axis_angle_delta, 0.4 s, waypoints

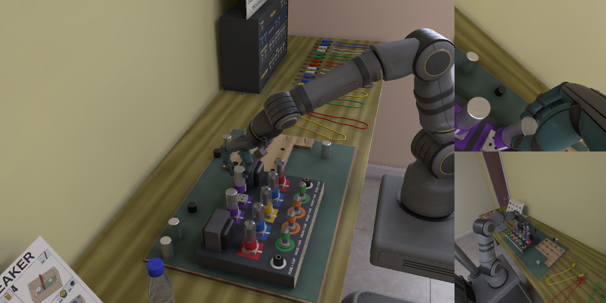R 503 182 144, 0 0 -100, 98 -21 0, 20, tips 13 22 105, 18 54 105, 3 56 105. Base. Camera 194 988 781, 32 -77 -55, -94 -35 -5

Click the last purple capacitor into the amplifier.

position: -0.1 -0.1 -0.3; rotation: 0.20 0.33 -0.92 0.7; gripper: 0.6; thumb: 0.1 1.3 -0.3; index: -0.1 -0.8 -0.2; middle: 0.0 -0.3 -0.1
base: 0.0 0.0 0.0
